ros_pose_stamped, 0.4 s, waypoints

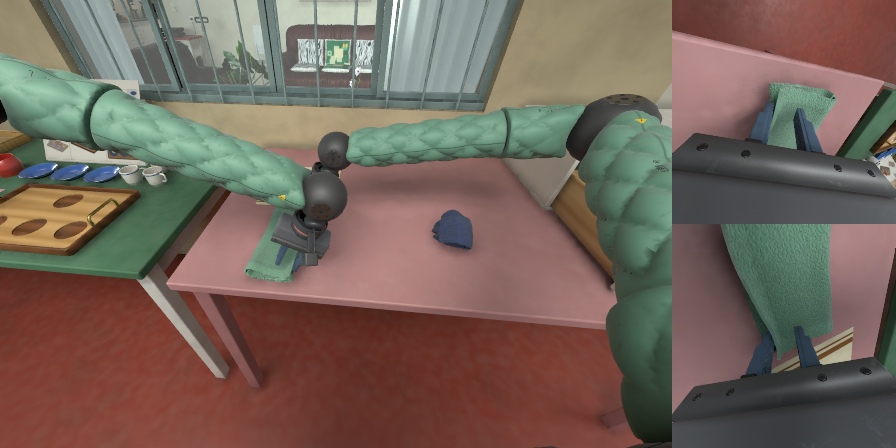R 733 -12 34, 11 41 -90, 23 87 43, 30. L 553 38 34, 11 41 -91, 22 88 42, 30. Base. Camera 147 -13 493, 75 -11 -66, -15 -99 0
right_pose: {position: {x: 0.7333, y: -0.0124, z: 0.0339}, orientation: {x: 0.125, y: 0.968, z: 0.217, w: 0.030}}
right_gripper: {position: 0.0299}
left_pose: {position: {x: 0.5530, y: 0.0377, z: 0.0340}, orientation: {x: 0.119, y: 0.969, z: 0.215, w: 0.029}}
left_gripper: {position: 0.0297}
base: {forward: 0.0000, left: 0.0000, turn_left: 0.000}

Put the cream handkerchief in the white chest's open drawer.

right_pose: {position: {x: 0.7354, y: -0.0391, z: 0.0698}, orientation: {x: 0.092, y: 0.973, z: 0.211, w: 0.027}}
left_pose: {position: {x: 0.5622, y: 0.0222, z: 0.0698}, orientation: {x: 0.093, y: 0.973, z: 0.208, w: 0.027}}
base: {forward: 0.0001, left: 0.0001, turn_left: 0.000}
